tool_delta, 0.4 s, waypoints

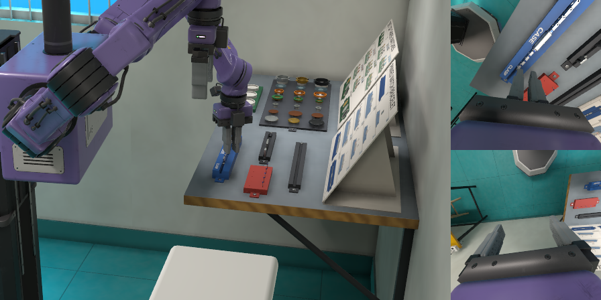R -28 476 1397, 0 100 0, 8 0 100, 94. L 44 799 1830, 0 100 0, 93 0 36, 14. Base. Camera 868, 1 40 91, 100 -3 0

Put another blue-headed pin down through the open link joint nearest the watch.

R500500500 L484536499500500392500 B500500500
